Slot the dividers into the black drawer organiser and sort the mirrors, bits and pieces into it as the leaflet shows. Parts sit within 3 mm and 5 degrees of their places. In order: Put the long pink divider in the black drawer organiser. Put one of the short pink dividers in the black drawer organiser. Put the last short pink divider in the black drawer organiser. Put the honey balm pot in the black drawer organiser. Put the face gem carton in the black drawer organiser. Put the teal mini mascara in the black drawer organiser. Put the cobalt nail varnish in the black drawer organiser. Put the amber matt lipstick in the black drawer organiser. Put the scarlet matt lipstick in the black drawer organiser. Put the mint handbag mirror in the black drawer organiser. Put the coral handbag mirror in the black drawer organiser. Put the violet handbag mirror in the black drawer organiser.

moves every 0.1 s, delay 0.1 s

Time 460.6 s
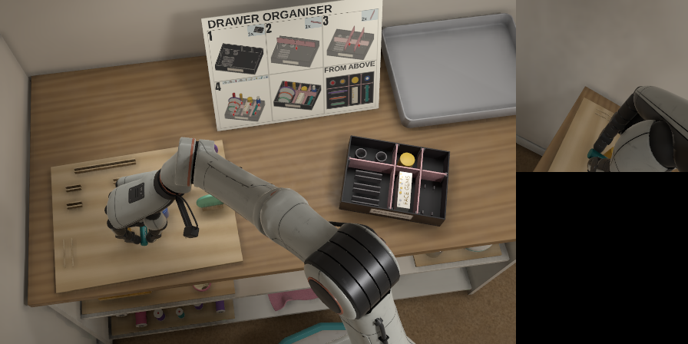C566 R439815352499599488400498492001t521550676i523580678m509564590r486561580l469559572e529699302

R564495512495502498500t500506498i500495498
R564496511495502498500t501507498i501494498
R564497511494502498500t501506498r500500499
R565497512494502498500t501507498
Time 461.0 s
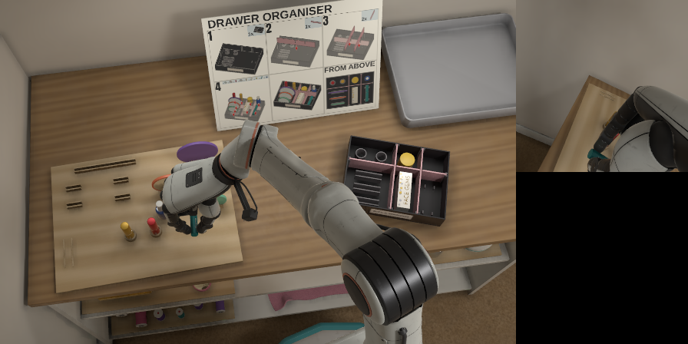C566 R469813357498598480400498497001t521549676i523580678m510564591r486560581l469559574e543694300

R564497512494503497500m500500499l500500499
R564497511494503497500
R563498511495502498500
R564498512495502498500r499501499
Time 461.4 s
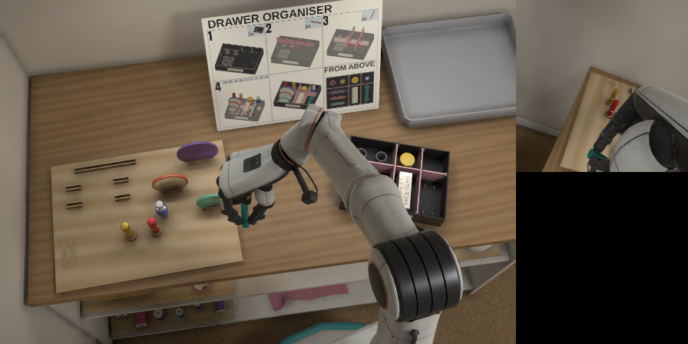C566 R493811361497596474400498502001t521549676i523580678m510564590r486560580l469559573e548694300

R564498512494502498500
R564498512494502498500
R563499511494502498500
R564499511494502498500
